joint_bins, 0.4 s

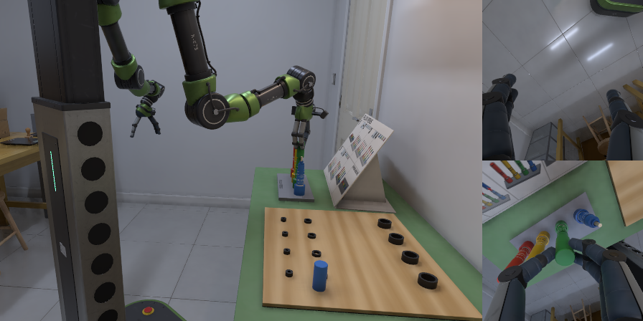R joints 14 7 104 18 -78 152, 544 -307 177, -5 0 -100, -97 -25 5, 16, tips 0 -16 144, 12 17 146, -12 17 146. L joints 41 32 53 -28 -115 -46, 442 593 98, 0 0 -100, -100 0 0, 126, tips 0 75 145, 12 -74 147, -12 -74 147. Torso joints 765. Base. Camera -451 -983 433, 69 68 -26, 70 -71 2

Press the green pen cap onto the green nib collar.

128 126 119 129 139 124 3 128 128 128 128 128 128 128 128 128 128 128 128 128 128 128 255 128 128 128 128 128 128 128 128 128 128 128 128 128
